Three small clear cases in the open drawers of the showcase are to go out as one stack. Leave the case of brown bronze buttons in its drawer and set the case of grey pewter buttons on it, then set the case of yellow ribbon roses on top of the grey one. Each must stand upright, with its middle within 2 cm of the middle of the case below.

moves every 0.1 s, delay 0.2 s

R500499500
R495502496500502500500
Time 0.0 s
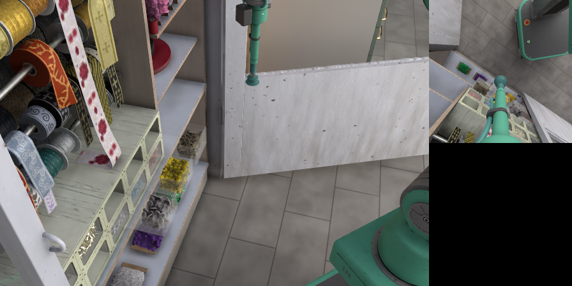C543 R523654465500600500547500412040e587562395

R488506490500504500500
R479511483500508500500
R471515477500511500500
R466518472500513500500
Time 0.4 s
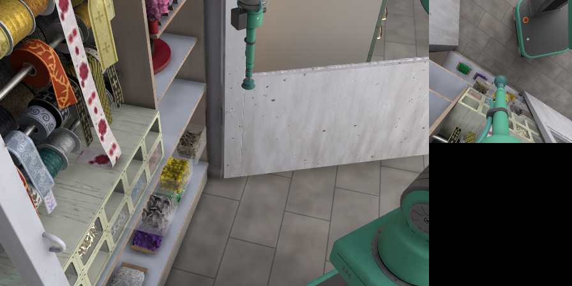C543 R519656462500600500543500410040e586562395

R464519471500513501500
R463519471500514501500
R463519471500514501500
R463519471500514501500
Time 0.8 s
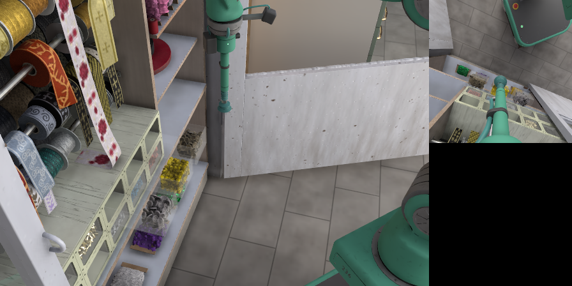C543 R504664450500600500525500403040e580564394

R464519471499514501500
R464520471499514501500
R465521471500514501500
R465523472500514501500
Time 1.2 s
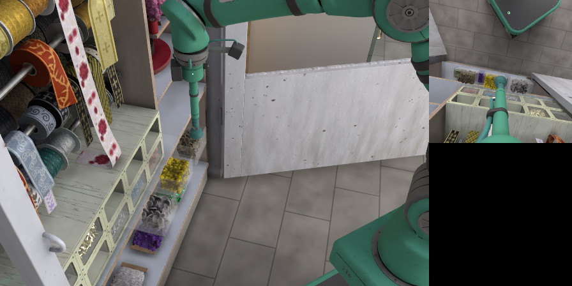C543 R488673437501600500503500400040e570568395

R466525473499514501500
R469528476499513501500
R473530478500513501500
R480528484500509502500
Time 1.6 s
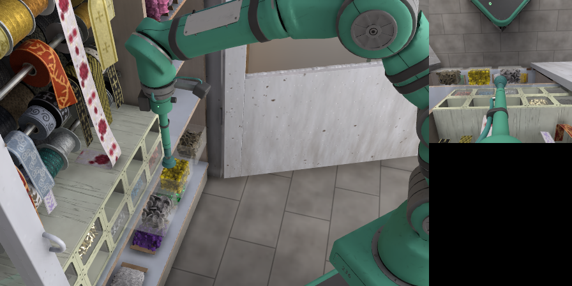C543 R472684425501600500482500402040e558574394

R489523491500504502500
R496514497
R499505499
hold
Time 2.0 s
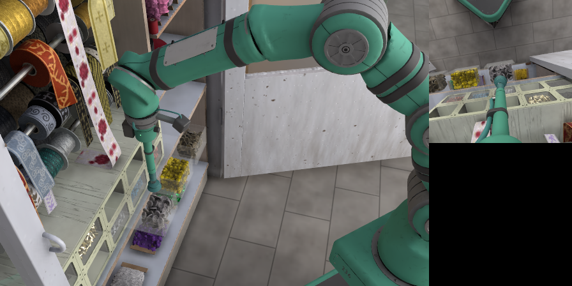C543 R465696419500600500471500404040e549580393

hold
hold
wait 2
R501498500
hold
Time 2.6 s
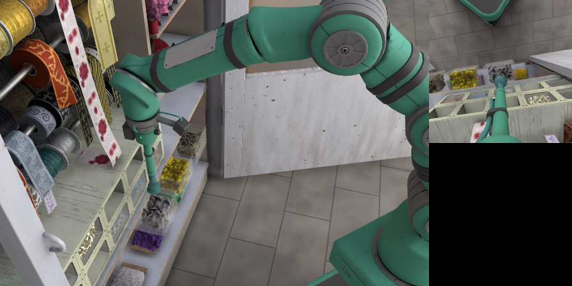C543 R465696419500600500471500404040e549580393

hold
R500501500500500500460
R500510500
R501520500
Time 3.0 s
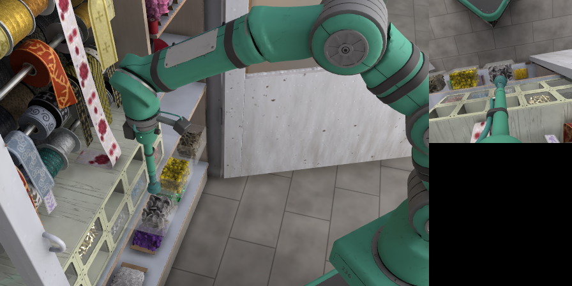C543 R465696419500600500471500404040e549580393

R501526500
R500526500
R500521500
R501513499
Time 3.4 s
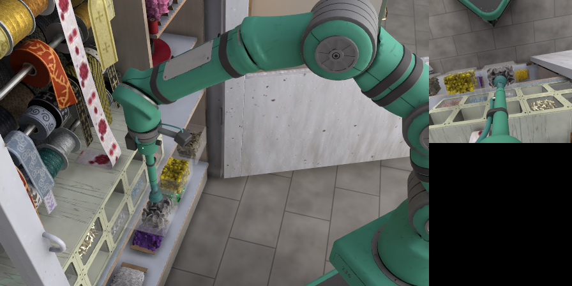C543 R465706420500600500471500404000e546583394

R501506500
hold
R500502500
hold
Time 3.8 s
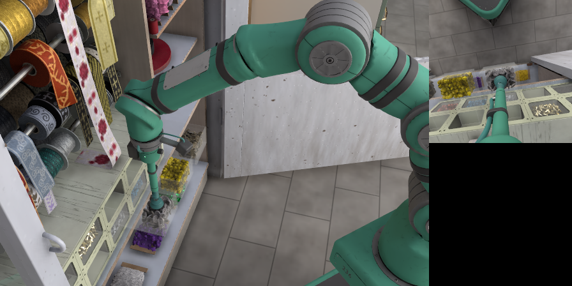C543 R465710419500600500471500404000e544585395

R500500500
R500492500
R500480500
R499463500
R499454501
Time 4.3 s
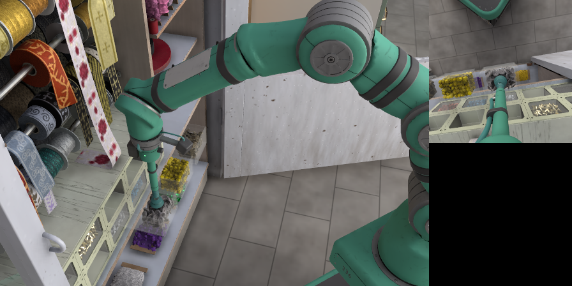C543 R465708419500600500471500404000e545585395

R500455505
R502463511
R506475524
R510488537
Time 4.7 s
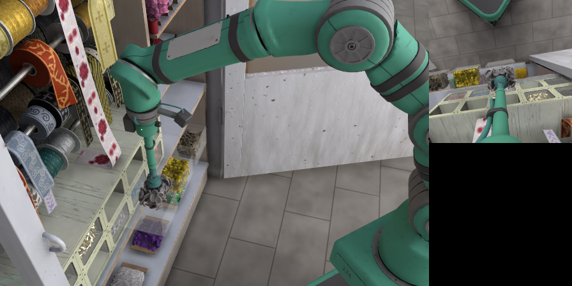C543 R465690421499600500471500404000e550579393

R512496546
R513499550
R514500552
R515501553
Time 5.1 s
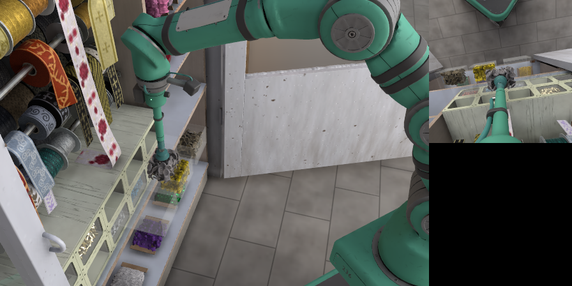C543 R470685438499600500471499404000e553578399

R514500553
R514501552
R514503550
R512506546
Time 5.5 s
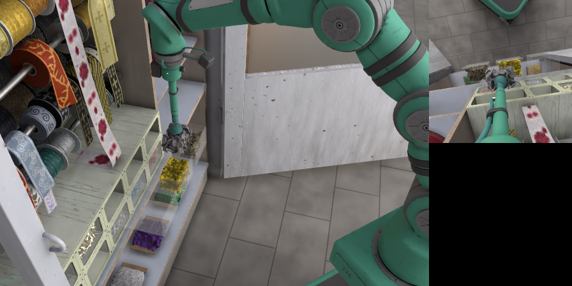C543 R477685461499600499471499404000e553580409

R509512532
R505515518
R501509508
hold
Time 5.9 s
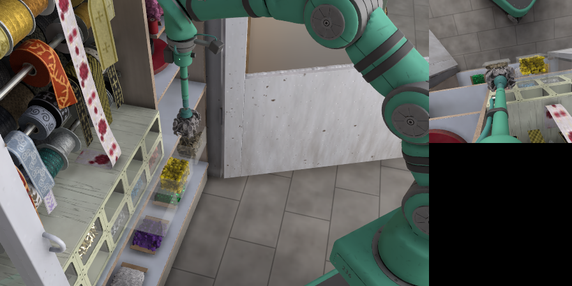C543 R482689478500600499471499404000e553585419

hold
hold
R500500500
hold
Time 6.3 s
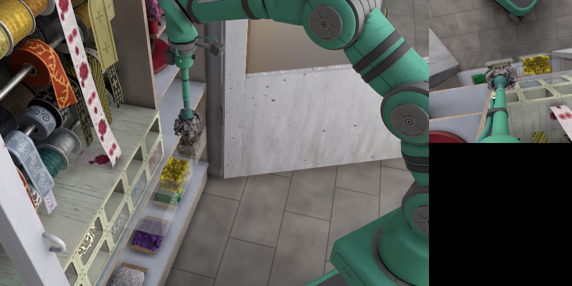C543 R482691479500600500471500404000e552586420

R499500500
hold
R499500500
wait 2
R499507500
R499513500
R500513500
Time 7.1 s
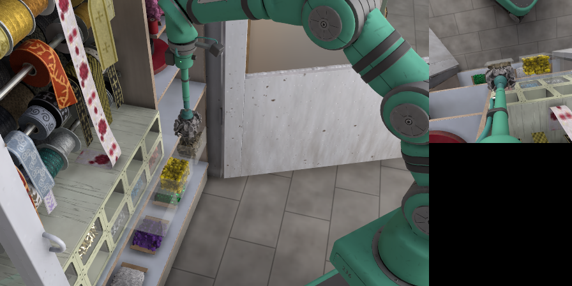C543 R482691479499600500471500404000e552586420

R499508500
R499504500
hold
hold
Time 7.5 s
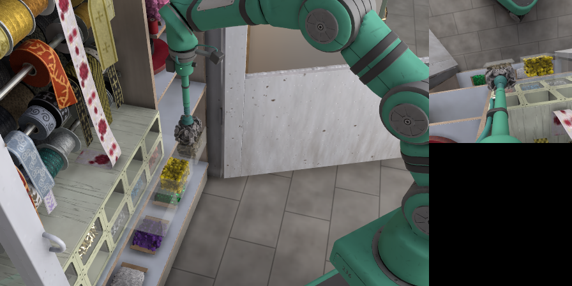C543 R482696479500600500471500404000e551588421

R500501500500500500530
R500500500
R500498500
R499495499
R498488495
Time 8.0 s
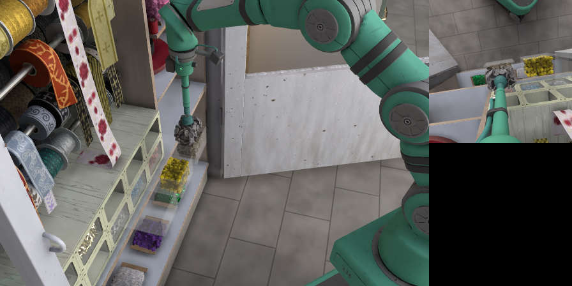C543 R482696479500600500471500404000e551588421

R497483489
R495483477
R492487466
R489493458
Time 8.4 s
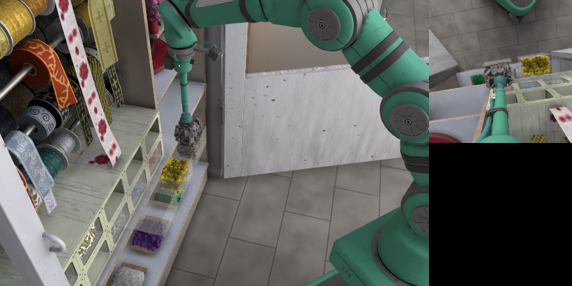C543 R481692477500600500471500404040e552586419

R489499456
R490507459
R491513466
R494516477
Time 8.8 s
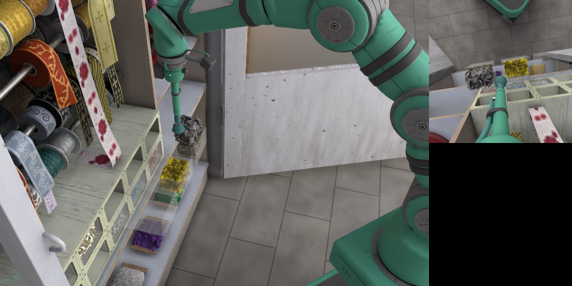C543 R476689460500600501471501404040e553581410

R497515488
R499509495
hold
hold
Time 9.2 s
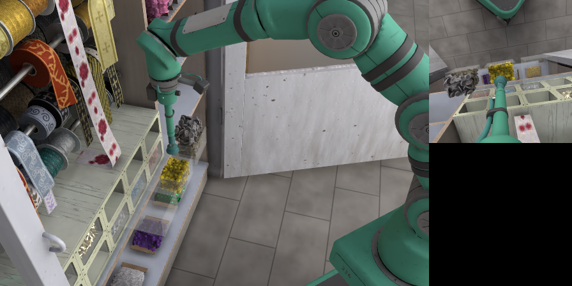C543 R474696450500600501471500404040e551582406

R501499500
hold
hold
R501498500
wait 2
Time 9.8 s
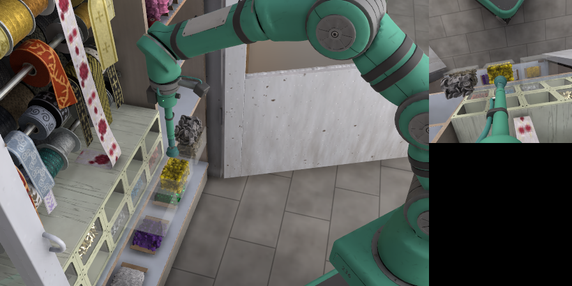C543 R474697449500600500471500404040e551582406

hold
R500510499500500500460
R500521499
R501527500
R500526500
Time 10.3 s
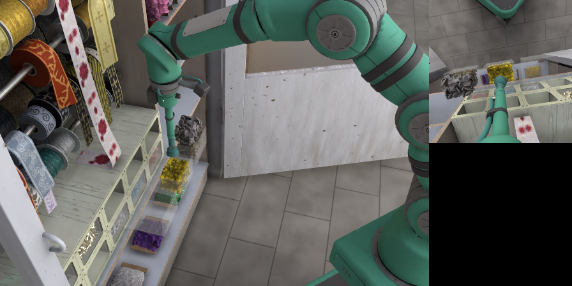C543 R474698449500600500471500404040e551582406

R500521500
R500513499
R500505500
hold
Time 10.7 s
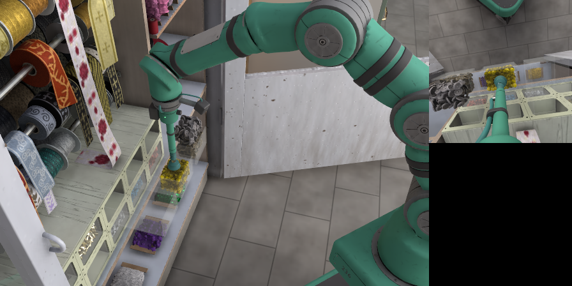C543 R474709449500600500471500404000e547587408

hold
R501493500
R500482500
R499467500
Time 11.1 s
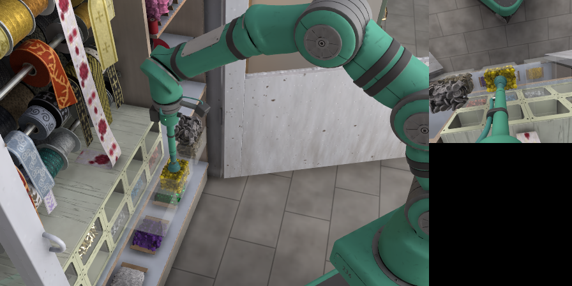C543 R474710449500600500471500404000e547587408

R499458500
R500453502
R500451505
R502455513
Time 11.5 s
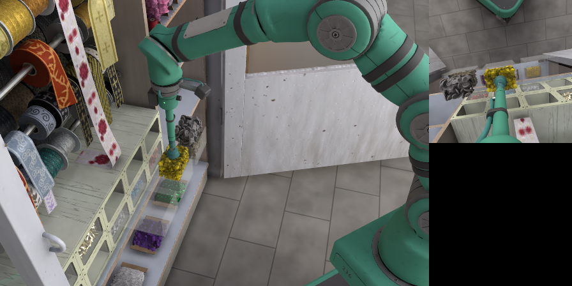C543 R474695449499600500471500404000e551582406

R505462522
R509475533
R510487541
R511496545
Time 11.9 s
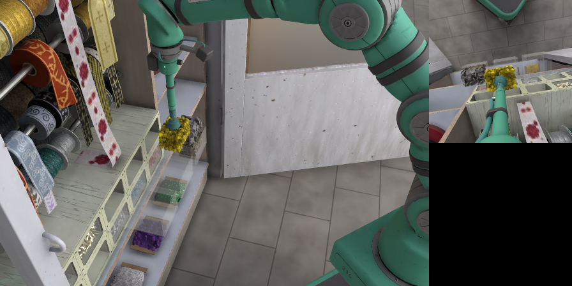C543 R476677457499600500471500404000e555578406

R511501543
R509505534
R506506522
R502504511
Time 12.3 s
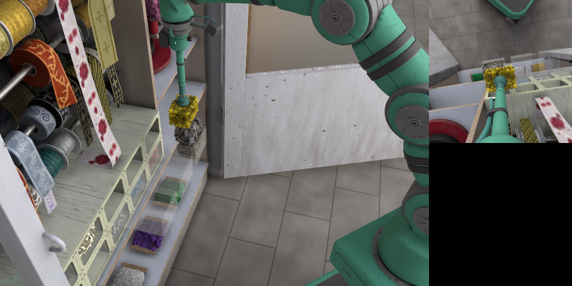C543 R481675475500600499471499404000e555581415

hold
hold
hold
hold
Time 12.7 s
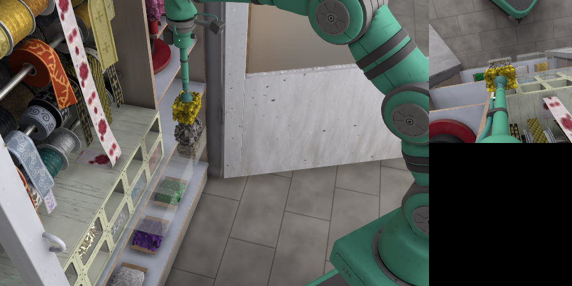C543 R482677479500600500471500404000e554583418

hold
R498500500
R498501500
hold
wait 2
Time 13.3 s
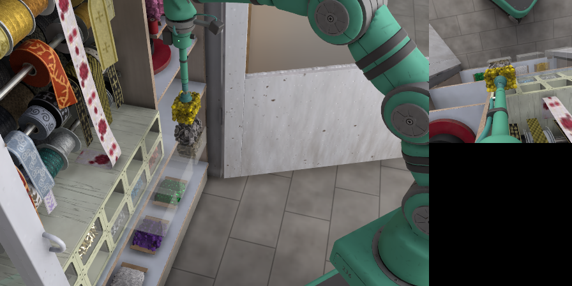C543 R482677479500600500471500404000e554583418

R499506500
R499513500
R499514500
R499509500
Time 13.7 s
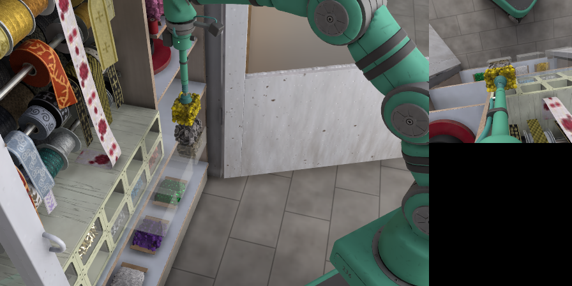C543 R482679479500600500471500404000e554583418

R500504500
R500501500
hold
hold
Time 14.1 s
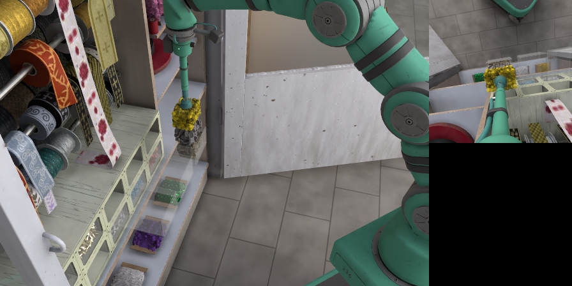C543 R482682479500600500471500404000e553584419

R499500500500500500530
hold
R499498500
R500494500
R502485499
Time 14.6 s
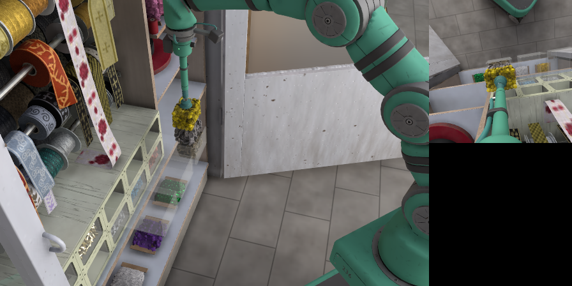C543 R482682479500600500471500404000e553584419

R506477498
R516471495
R527469492
R536473489
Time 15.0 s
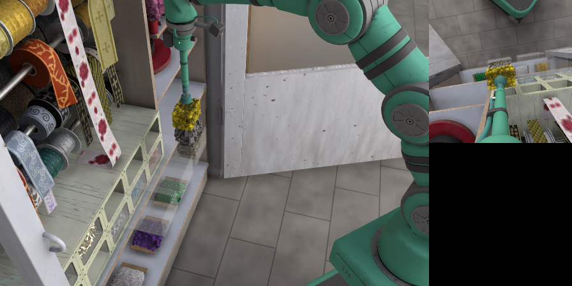C543 R482677479500600500471500404040e555582417

R539482488
R533488489
R523492492
R512496496
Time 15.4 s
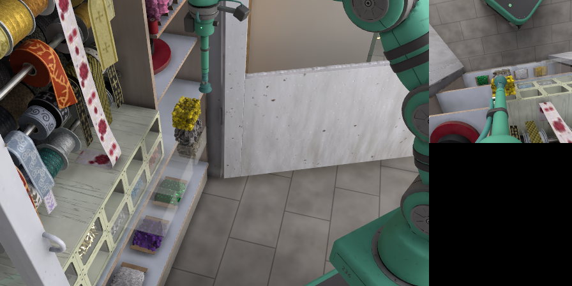C543 R497666475499600500471500404040e567572410

hold
hold
hold
hold
